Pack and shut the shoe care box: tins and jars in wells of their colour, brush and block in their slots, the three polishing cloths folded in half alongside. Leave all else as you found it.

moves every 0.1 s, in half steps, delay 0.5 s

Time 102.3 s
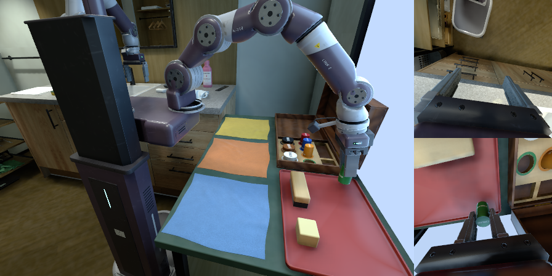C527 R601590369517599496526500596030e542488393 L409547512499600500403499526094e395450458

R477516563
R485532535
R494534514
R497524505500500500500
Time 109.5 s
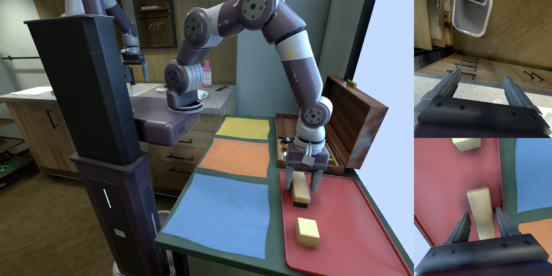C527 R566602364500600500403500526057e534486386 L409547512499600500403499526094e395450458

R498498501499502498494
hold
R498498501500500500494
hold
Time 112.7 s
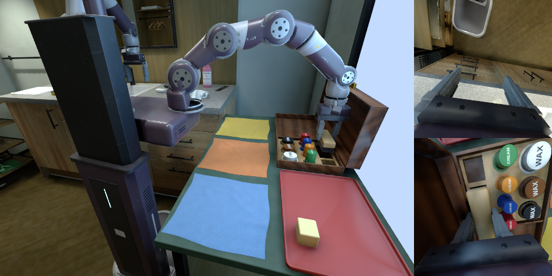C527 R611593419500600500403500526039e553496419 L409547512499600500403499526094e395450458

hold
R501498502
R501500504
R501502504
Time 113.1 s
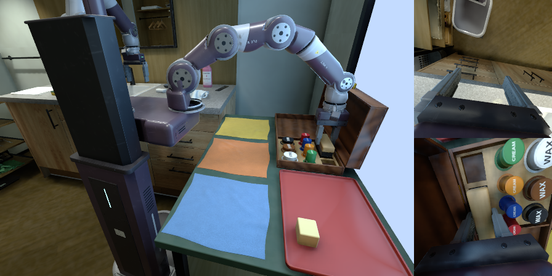C527 R611597419500600500403500526039e554499419 L409547512499600500403499526094e395450458

R501504502
R498508501
R498510501
R498510499
R498506499
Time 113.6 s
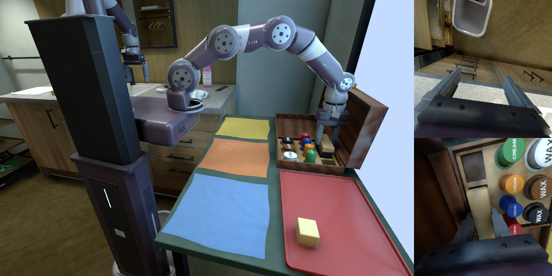C527 R611597420500600500403500526039e554500420 L409547512499600500403499526094e395450458

R498502501
hold
hold
hold
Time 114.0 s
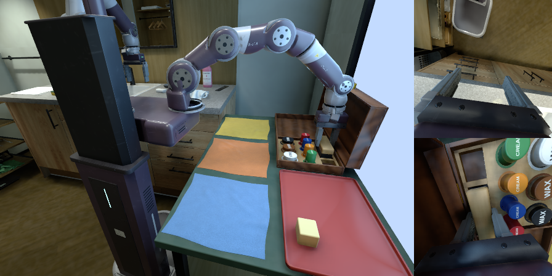C527 R612599420500600500403500526039e555501420 L409547512499600500403499526094e395450458

R498498499500500500510
R498498499500500500506
hold
hold
hold
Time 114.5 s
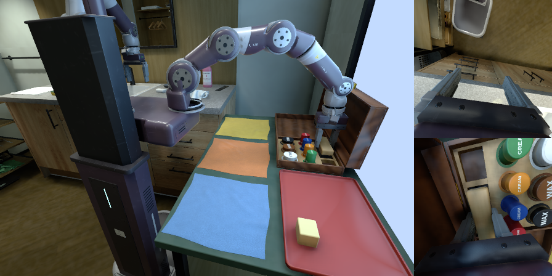C527 R612600420500600500403500526039e555502420 L409547513499600500403499526094e395450458

hold
R498482501
R498466501
R498448499
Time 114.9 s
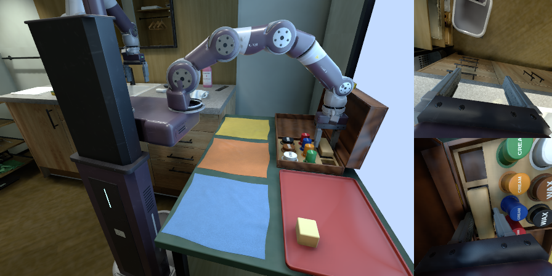C527 R612600420500600500403500526045e555502420 L409547512499600500403499526094e395450458

R494440493500502500500
R481448472500512500500
R469462451501524498503
R461480436501530498500
R457492431502534499500
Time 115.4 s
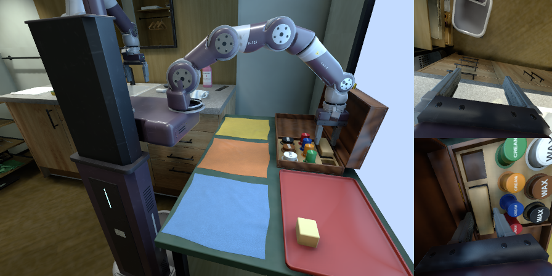C527 R612596420500600500403500526045e554500420 L409547513499600500403499526094e395450458

R457498429502534499500
R457500429501534498503
R457500431499534498500
R457500429500534500500
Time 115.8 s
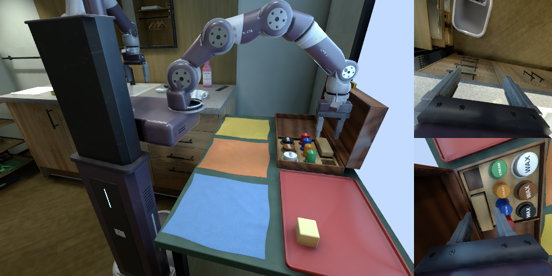C527 R608586413502600500407502537048e550491417 L409547513499600500403499526094e395450458

R457498431502534499500
R457500431501534498503
R457500429499534498500
R457498431499534498500
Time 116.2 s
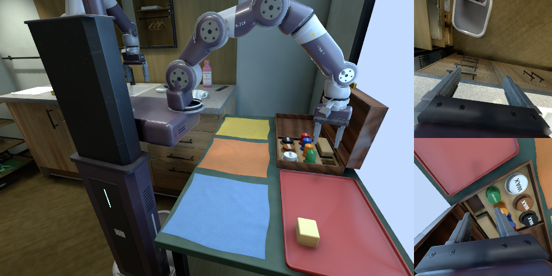C527 R599586398504600501420502559051e544485408 L409547512499600500403499526094e395450458

R457500429500534500500
R459500431502534499503
R457500431501534498500
R457498431499534498500
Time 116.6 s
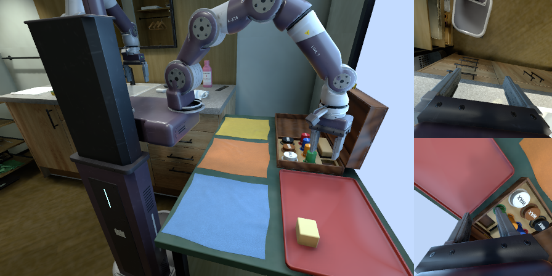C527 R590587383505600501437502578054e539482400 L409547512499600500403499526094e395450458

R457500431499534498500
R457500431499534498503
R457500431500534500500
R457500431502532499500
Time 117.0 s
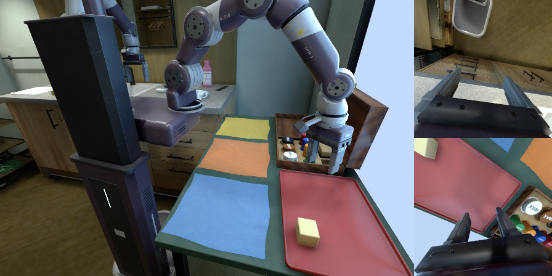C527 R581587368507600501459502591057e534480392 L409547512499600500403499526094e395450458

R457500431501534498500
R457498431499534498503
R457500429499534498500
R460508434499532498500
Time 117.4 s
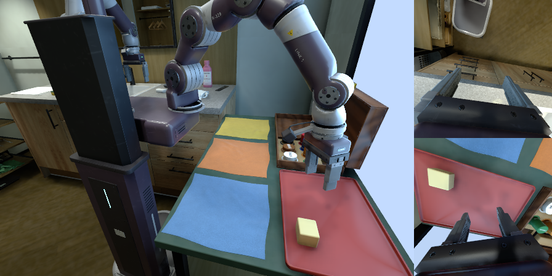C527 R572587353509600500484502599060e529480384 L409547512499600500403499526094e395450458

R468526449499526498500
R480542466500518500500
R489550484
R497548497
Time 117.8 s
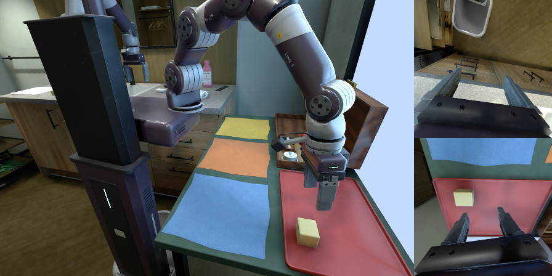C527 R563587338510600499509500600063e524481376 L409547512499600500403499526094e395450458

R499538502498500499500
R501526502
R499512502
hold
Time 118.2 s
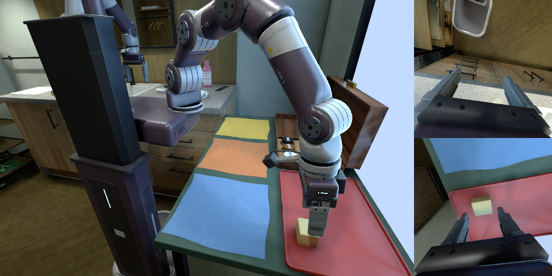C527 R557594328510599498526499597063e521487369 L409547512500600500403499526094e395450458

hold
hold
hold
hold
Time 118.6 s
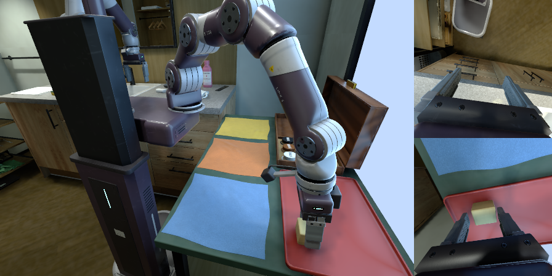C527 R557602328511599498526500597063e523493366 L409547512499600500403499526094e395450458

R499498504
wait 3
R499498502500500500495
hold
R499496502500500500495
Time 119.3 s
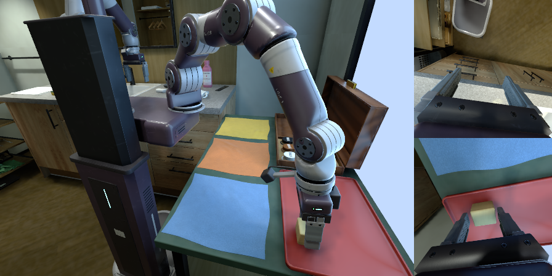C527 R557602328511599497526500597063e523493366 L409547512499600500403499526094e395450458

hold
R500498500500500500495
hold
R499498502500500500495
hold
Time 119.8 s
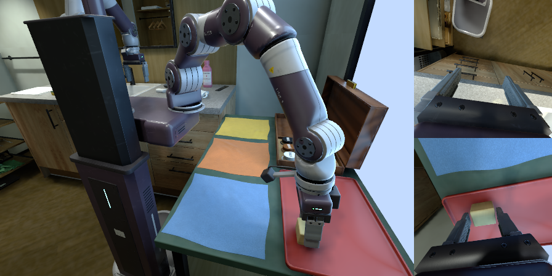C527 R557602328510599497526500597058e523493366 L409547512499600500403499526094e395450458

hold
hold
R498498501500500500495
hold
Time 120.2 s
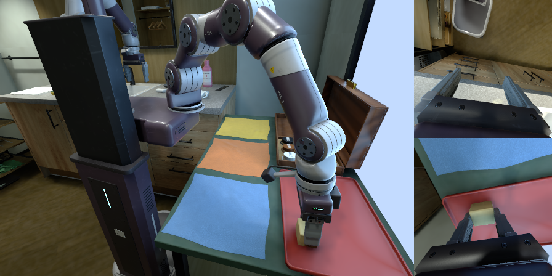C527 R557602328510599498526500597048e523493366 L409547512499600500403499526094e395450458

hold
hold
R501484504
R504468505
R509450510
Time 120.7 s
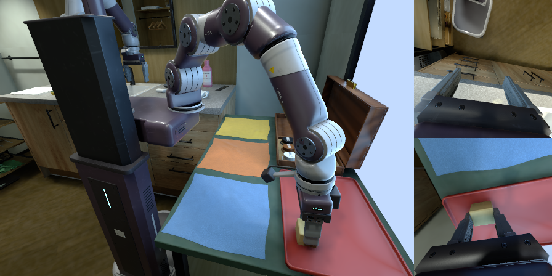C527 R557602328510599498526499597046e523493366 L409547512499600500403499526094e395450458

R518444518
R533456542500500500500
R549474567
R555490582
R559496587e536484544 Le500502500
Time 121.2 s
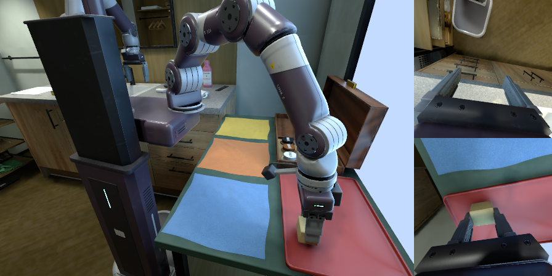C527 R558600328510599498526500597046e523491367 L409547512499600500403499526094e395450458

R557498590
R557498588
R557496588501502498500
R559496587
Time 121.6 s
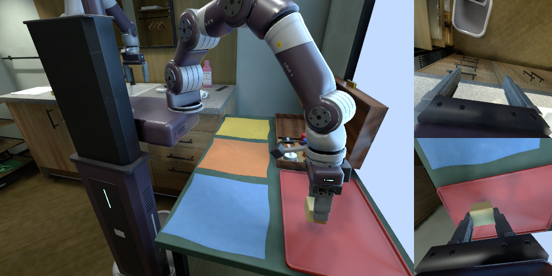C527 R564591337510599497526500597046e525484374 L409547512499600500403499526094e395450458

R559498587
R559498587
R556498586
R556498584
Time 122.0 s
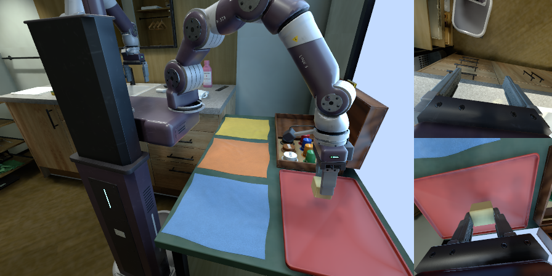C527 R577591355510599497526501597046e532482384 L409547512499600500403499526094e395450458

R552500579
R545500570
R538502560
R532508547
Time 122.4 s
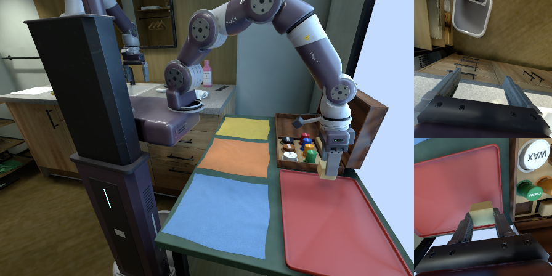C527 R590590373510599497527501596046e539483394 L409547512499600500403499526094e395450458

R521518529
R511526516
R502526506
R499518502
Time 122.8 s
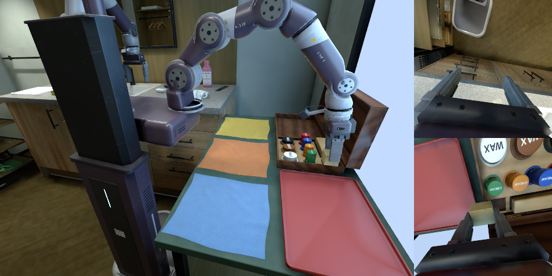C527 R601591389510599497527501596046e545486404 L409547512499600500403499526094e395450458

R498508501
hold
hold
hold
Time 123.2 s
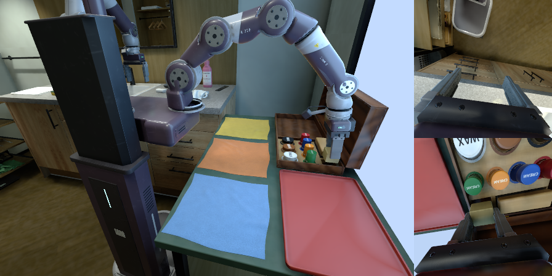C527 R606595396510599497527500596046e549491407 L409547512499600500403499526094e395450458

hold
R498498499
hold
hold
R498496499
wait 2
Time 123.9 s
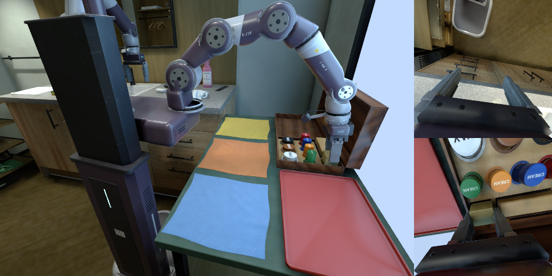C527 R606597397511599497527500596046e550493407 L409547512499600500403499526094e395450458

R498500501
R498502499
R498502499
R498502501
R498504501
R498506501
R498506501
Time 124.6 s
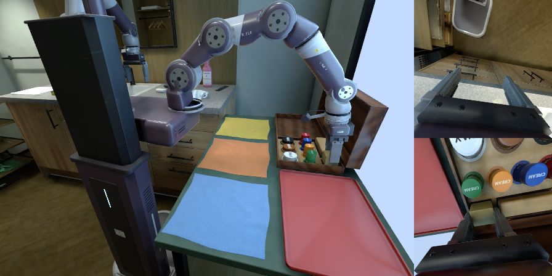C527 R606597396511599497527500596046e549493407 L409547512499600500403499526094e395450458

R498504501
hold
hold
hold
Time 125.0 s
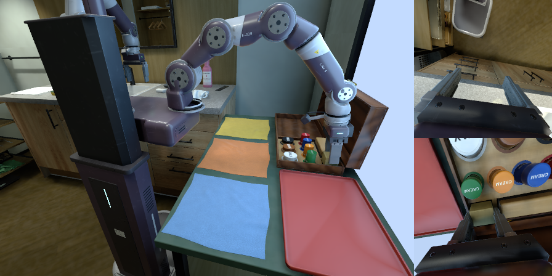C527 R606599396511599497527500596046e550493407 L409547512499600500403499526094e395450458

R500498500500500500510
R500498500500500500506
hold
hold
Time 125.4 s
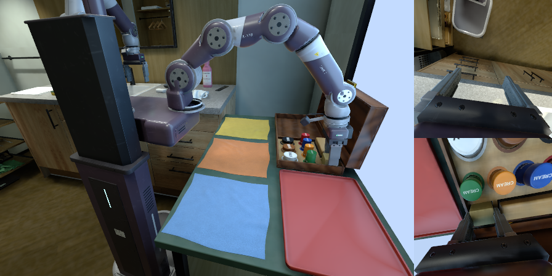C527 R606600396511599497527500596046e550494407 L409547512499600500403499526094e395450458

hold
hold
R496484499
R496466499
R494448502
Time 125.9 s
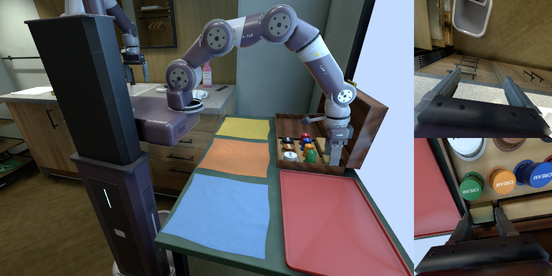C527 R606600396510599497527500596052e550494407 L409547512499600500403499526094e395450458

R490440501500498500500
R476440495498488501500
R457452488499476502500
R447468484499470502500
R445484483499468504500
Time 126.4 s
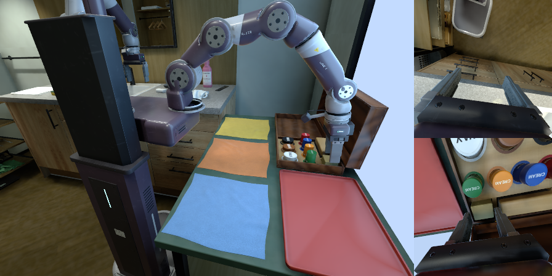C527 R606596396511599497527500596052e549492407 L409547512499600500403499526094e395450458

R445492483499466504500
R443494481499466504503
R443494481497466503500
R443494483497466503500
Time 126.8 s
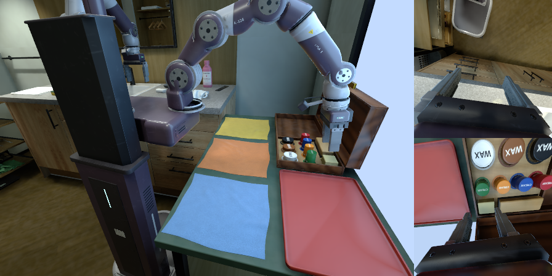C527 R599585395511599497515501599052e543482407 L409547512499600500403499526094e395450458

R443494483499466502500
R443494481499466504500
R443494481497466505500
R443494481497466503500
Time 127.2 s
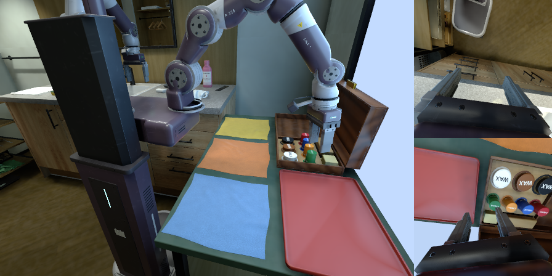C527 R588583391509600499490502600055e536476404 L409547512499600500403499526094e395450458

R443494483499466502500
R443492481499466504503
R443494481497466505500
R443494481497466503500
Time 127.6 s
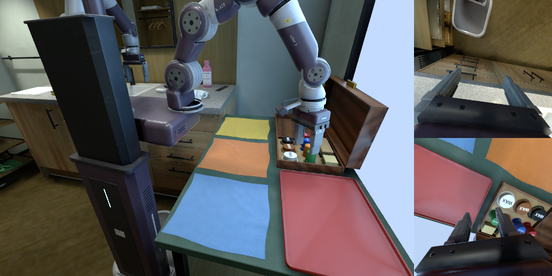C527 R576582387507600500465502594055e530472402 L409547512499600500403499526094e395450458

R445494483497466503500
R445494483497468505500
R443494481499466504500
R443494481499466502500
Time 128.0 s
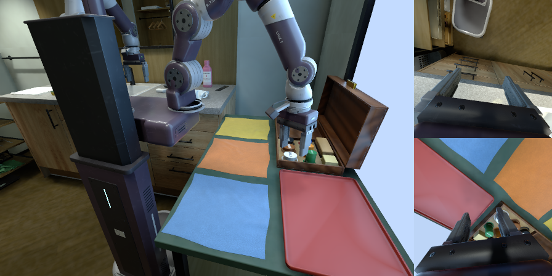C527 R564581383506600501443502582058e524468400 L409547512499600500403499526094e395450458

R443494481497466503500
R444494481497466503500
R445494483497468505500
R445494483497468505500
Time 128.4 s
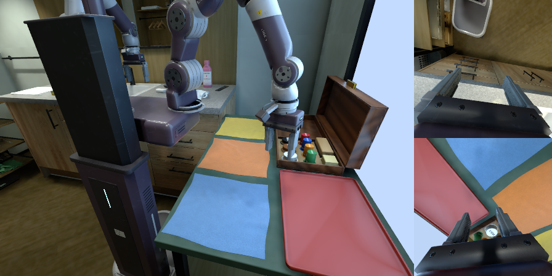C527 R552580379503600501424502565058e517465399 L409547512499600500403499526094e395450458

R456494486499474502500
R468496489499480502500
R481498493
hold
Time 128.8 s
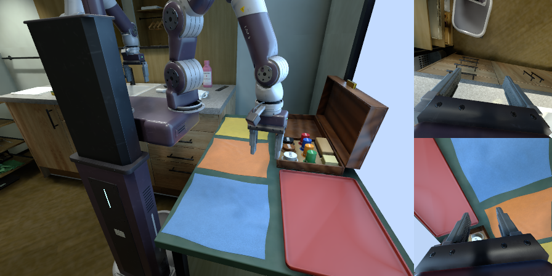C527 R540579375502600501410502543058e511463397 L409547512499600500403499526094e395450458

hold
R501498502
hold
hold
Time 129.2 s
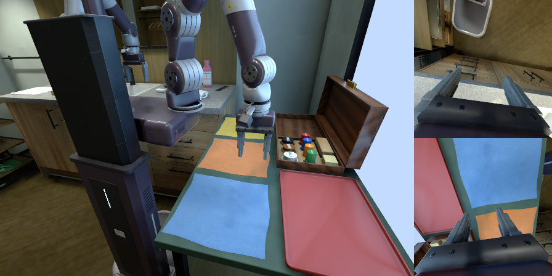C527 R532578372501600500404500527058e506461397 L409547512499600500403499526094e395450458

R500498500
R503498497 B501502500
R508498493 B501505500
R510498493 B502507500
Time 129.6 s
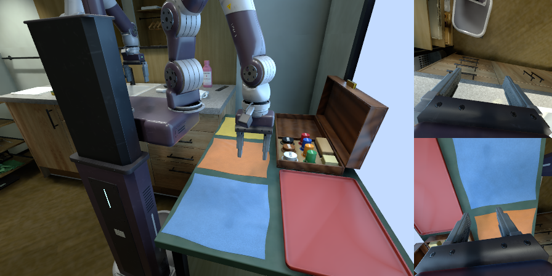C527 R532578372500600500404500527058e506461397 L409547512499600500403499526094e395450458

R512498492 B502509500
R516498489 B503511500
R519498486 B503512500
R521498486 B504514500
R523498485 B504515500
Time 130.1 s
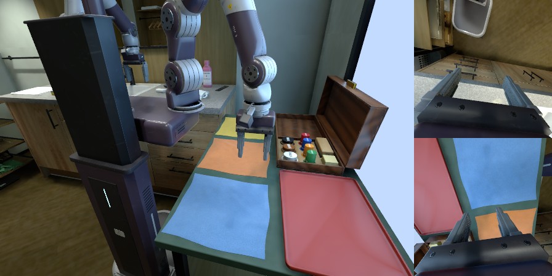C527 R532578372500600500404500527058e505461397 L408547513499600500403499526094e394450458

R525498485 B504515500
R525498485 B504515500
R525498485 B504515500
R525498485 B504514500
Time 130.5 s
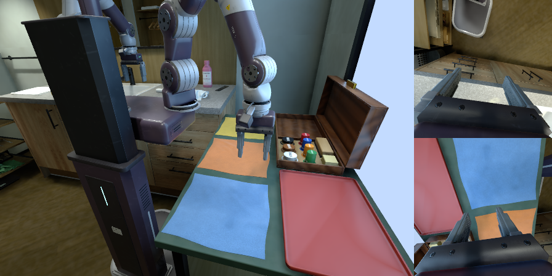C527 R532578372500600500404500527058e504462398 L404547515499600500403499526094e390450461

R521498486 B503513500
R517498487 B503511500
R516500489 B502510500
R512500492 B502508500
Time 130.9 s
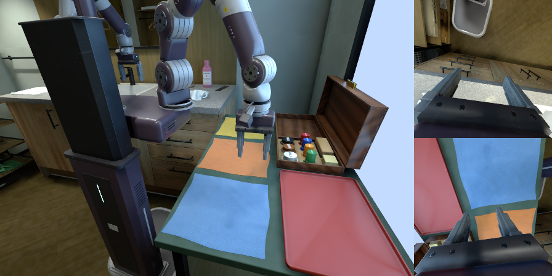C527 R532578372500600500404500527058e502464399 L399547519500600500403499526094e385450465

R508500493 B502506500
R503498497
hold
R502498501500498500500
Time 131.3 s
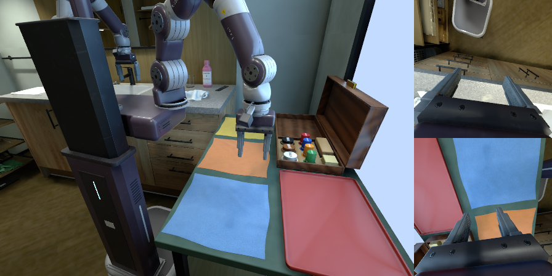C527 R532578372500600500404500527058e500466401 L394547523500600500403500526094e380450468

B500500499
R499498504 B500500498
R500498506 B500500497
R502498508 B500500496
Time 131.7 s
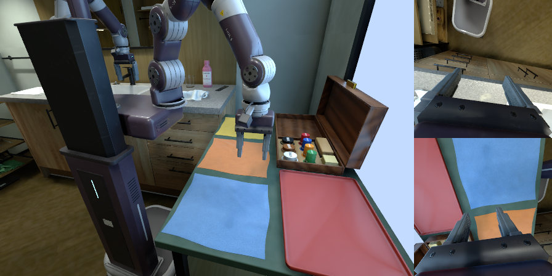C527 R532578372500600500404500527058e499467401 L392547524500600500403500526094e378450469

R502498508500498500500 B500500496
R503498510 B500500495
R503498511500496500500 B500500495
R504498511 B500500494
